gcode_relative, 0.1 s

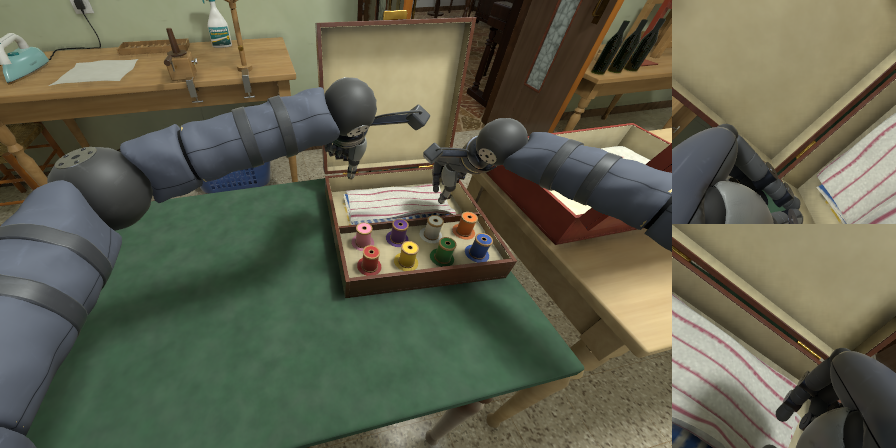R 687 -214 871, 3 0 -100, 99 15 3, 11, tips 15 28 124, 15 65 125, 7 43 74, -10 41 65, -22 40 59. L 653 -11 952, 9 1 -100, -100 -4 -9, 0, tips 14 -39 125, 18 -50 125, 6 -44 73, -10 -40 65, -22 -39 59. Base. Head 2 45. Camera 131 3 1319, 71 2 -71, 3 -100 0

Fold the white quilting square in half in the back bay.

T1 G91 G1 X4.8 Y2.8 Z1.2 A0.5 B-0.6 C0.0 S11.8
